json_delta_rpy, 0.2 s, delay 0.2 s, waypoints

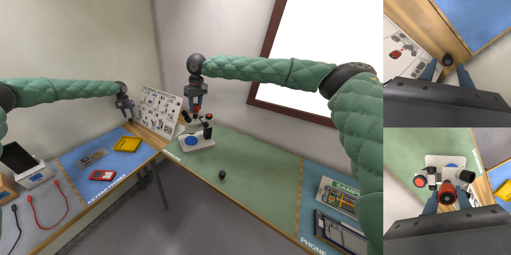R 752 -12 256, 0 0 -100, -57 82 0, 41. L 947 469 78, 0 0 -100, 3 100 0, 49. Base. Head 0 37. Camera 153 4 584, 79 1 -61, 1 -100 0

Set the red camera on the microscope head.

{"right": {"position": {"x": -0.4, "y": -0.1, "z": -2.4}, "rotation": {"roll": 0.0, "pitch": -0.1, "yaw": -0.3}, "grip": 0.32}, "left": {"position": {"x": 0.3, "y": -0.5, "z": 0.3}}, "base": {"forward": 0.1, "left": 0.0, "turn_left": 0.0}, "head": {"pan": 0.1, "tilt": 0.0}}
